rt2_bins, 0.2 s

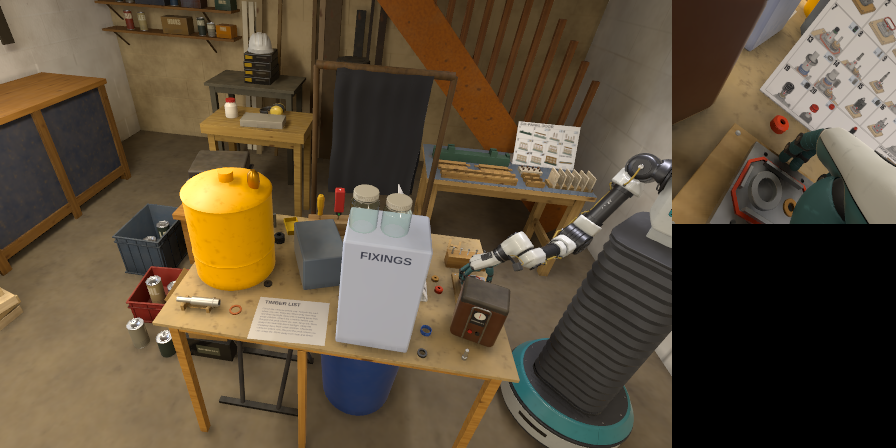R 532 -373 59, -1 -1 -100, 73 -69 0, 75, tips 15 2 125, 24 92 126, 6 91 125, -10 41 58, -22 40 53. Base. Camera 1617 150 1038, -49 -65 -57, -82 57 5

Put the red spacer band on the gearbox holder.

0 128 128 130 128 128 128 50 128 128 128 128 127 128 128 129 128 128 128 129 129 127 130 128 128 128
